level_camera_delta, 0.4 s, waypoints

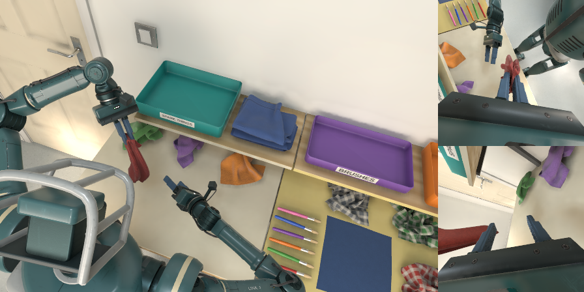R -93 971 562, -60 26 76, 59 78 19, 66. L -217 735 566, 29 86 -41, -81 0 -58, 8. Base. Camera 1167, 5 80 60, 100 -7 0

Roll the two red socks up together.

R496501498495500506500 L500500500500500500499 B500500500
